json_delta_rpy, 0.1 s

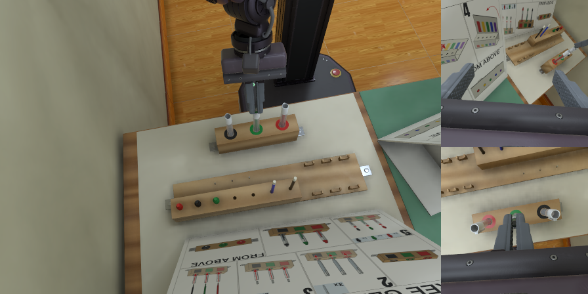R 418 -243 893, 37 -1 -93, -5 -100 -1, 5. L 402 180 999, 55 -66 -51, -59 -74 33, 110. Base. Camera 740 -288 1426, -41 -6 -91, 9 99 -11

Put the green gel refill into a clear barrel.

{"right": {"grip": 0.14}}
